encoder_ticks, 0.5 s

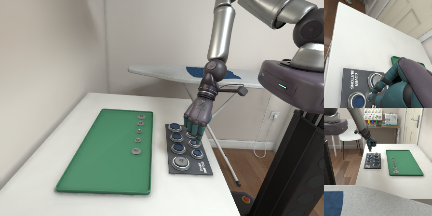R joints 52 71 41 130 8 -10 -105, 354 71 82, 0 0 -100, 46 89 0, 0, tips 15 37 125, 17 51 125, 6 45 62, -10 42 56, -22 42 51. Torso joints 783. Camera 492 576 433, -2 -90 -44, -100 -2 8
2639,2852,2516,3525,2141,1937,853,0,15,37,125,17,51,125,6,45,62,-10,42,56,-22,42,51,783

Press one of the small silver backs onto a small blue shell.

2663,2870,2511,3535,2158,1925,809,0,17,48,122,18,48,123,6,44,63,-10,42,57,-21,42,51,781
